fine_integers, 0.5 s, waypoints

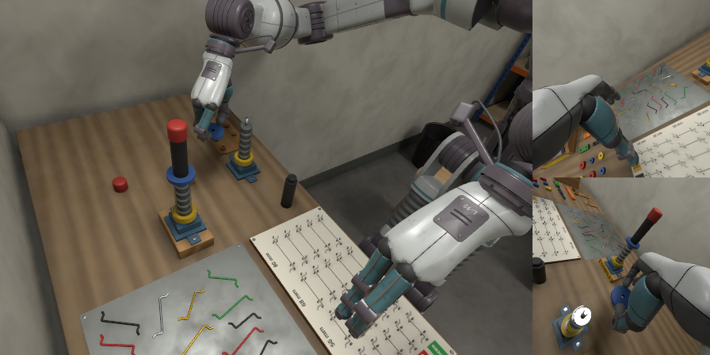R 575 -371 149, 1 0 -100, 82 58 1, 26, tips 24 26 134, 25 89 136, 9 56 79. L 584 143 256, 0 0 -100, -100 0 0, 119, tips 21 13 152, 30 -130 154, 6 -130 154. Base. Camera 875 216 644, -46 -56 -69, -83 55 11
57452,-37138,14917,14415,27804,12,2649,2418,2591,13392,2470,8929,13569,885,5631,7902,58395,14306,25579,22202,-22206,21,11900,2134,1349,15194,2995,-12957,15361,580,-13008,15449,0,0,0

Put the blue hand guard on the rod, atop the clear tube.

50166,-38852,18484,15691,27186,12,1113,2432,3395,13167,2569,8041,13275,885,5536,7977,58395,14326,25568,22225,-22213,1,11900,2133,1349,15194,2995,-12957,15361,580,-13008,15449,0,27,-1
